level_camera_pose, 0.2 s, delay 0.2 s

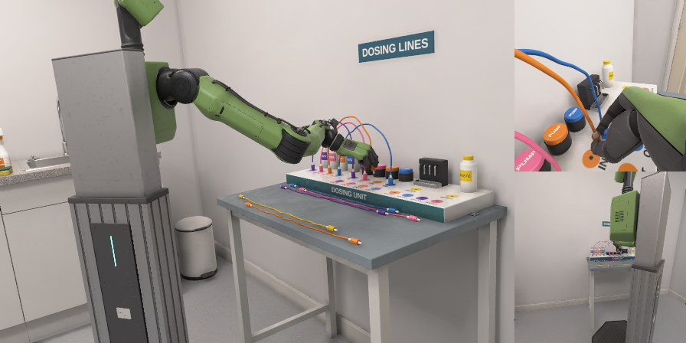R 374 307 1481, 54 77 36, 63 -8 -77, 2, tips 14 35 123, 16 59 125, 7 45 63, -10 43 56. Base. Camera 1220, -2 19 98, 100 9 0
R593577620554577536563492423002t500500500i500500500m500500500r500500500 B500500500

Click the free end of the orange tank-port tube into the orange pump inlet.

R597584623552574543563501422000t502513495i502487495
